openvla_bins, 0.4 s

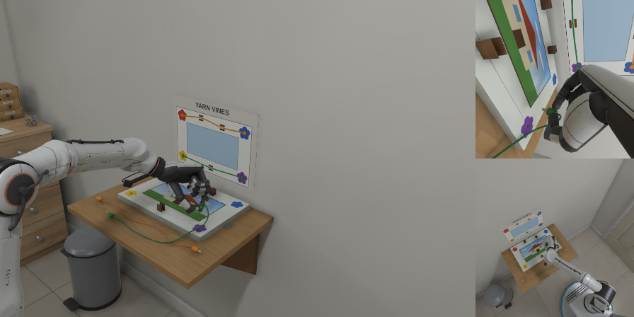R -114 163 1168, 58 82 0, 48 -34 81, 2, tips 25 49 155, 26 80 157, 9 64 89, -14 61 80, -31 59 72. Base. Camera 690, 4 -92 -39

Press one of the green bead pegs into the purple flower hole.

129 154 111 114 137 93 0 128 128 128 128 128 128 128 128 128 128 128 128 128 128 128 128 128 128
